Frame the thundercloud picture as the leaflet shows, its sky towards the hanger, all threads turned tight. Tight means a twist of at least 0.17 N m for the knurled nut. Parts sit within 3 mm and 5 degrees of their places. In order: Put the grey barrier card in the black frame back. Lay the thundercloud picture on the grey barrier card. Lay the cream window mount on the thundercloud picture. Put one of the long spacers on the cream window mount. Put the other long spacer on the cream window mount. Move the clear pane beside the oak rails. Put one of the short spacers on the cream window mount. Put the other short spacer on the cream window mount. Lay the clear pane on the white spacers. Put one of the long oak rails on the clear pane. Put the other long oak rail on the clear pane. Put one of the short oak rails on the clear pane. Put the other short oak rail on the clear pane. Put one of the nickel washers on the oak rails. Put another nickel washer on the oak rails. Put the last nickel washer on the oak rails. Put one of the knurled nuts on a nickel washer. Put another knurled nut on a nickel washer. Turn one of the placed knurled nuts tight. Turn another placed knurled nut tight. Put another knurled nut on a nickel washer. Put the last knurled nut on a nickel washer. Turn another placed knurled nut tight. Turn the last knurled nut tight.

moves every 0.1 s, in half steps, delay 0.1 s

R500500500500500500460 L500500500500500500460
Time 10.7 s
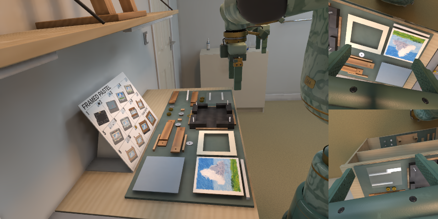C524 R619566555500600501487501401110e574528500 L552564431499600501489501401110e545503359

R500500500500500500460 L496496492500500500460
R501498498500500500460 L489490479502500501460
R501498498500500500460 L474478456503500499463
R501498498500500500460 L457468431503500499500
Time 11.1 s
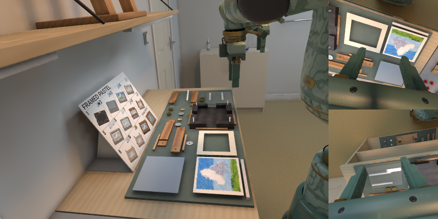C524 R619566555500600500487500401047e574528500 L550563428499600501488501401047e545503357

R501498498500500500480 L449460415504500500500
L444458409505500498500
L442458408505500498500e512490404
R502500501 L444458409504500500500e518494411
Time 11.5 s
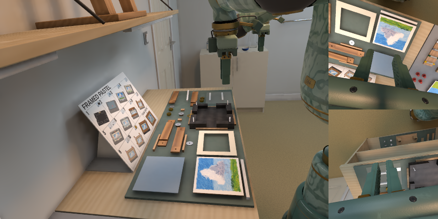C524 R619566555500600500487500401012e574528500 L538554410500600505489505401035e544498338

L443456406504500500500
L443456406504500500500
L442458408505500498500
L442458408505500498500
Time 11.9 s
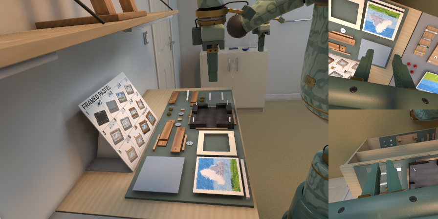C524 R619566555500600500487500401012e574528500 L526545389501600509488509401035e549496319

L442456408504500500500
L442456408504500500500
L444458411
L447460414502500501500
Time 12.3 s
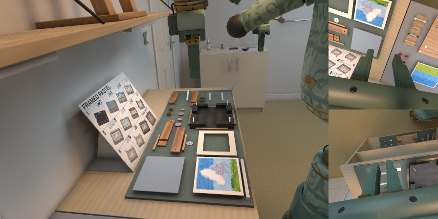C524 R619566555500600500487500401012e574528500 L513536369502599514488514402035e555493307

L457468431504500501500
L471476453
L484486475500500500500
L495496492
